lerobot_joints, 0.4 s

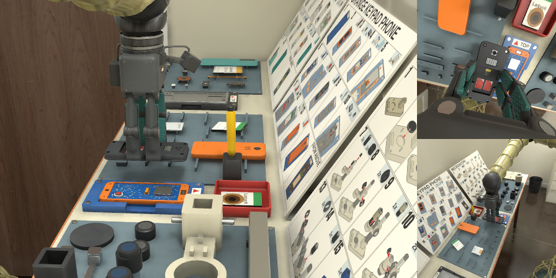R joints 95 40 71 124 -95 -75 84, 574 -75 66, 0 -1 -100, -1 -100 1, 52. Torso joints 676. Base. Camera 726 -852 404, -6 92 -39, 100 7 0
{"j1.pos": 95.0, "j2.pos": 40.0, "j3.pos": 71.3, "j4.pos": 123.9, "j5.pos": -95.5, "j6.pos": -75.5, "j7.pos": 84.4, "grip.pos": 46, "t1.pos": 676.2, "forward.pos": 0.0, "left.pos": 0.0, "turn_left.pos": 0.0}

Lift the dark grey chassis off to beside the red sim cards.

{"j1.pos": 93.3, "j2.pos": 31.1, "j3.pos": 72.5, "j4.pos": 121.1, "j5.pos": -95.9, "j6.pos": -75.2, "j7.pos": 90.7, "grip.pos": 38, "t1.pos": 677.1, "forward.pos": -0.1, "left.pos": 0.0, "turn_left.pos": 0.0}
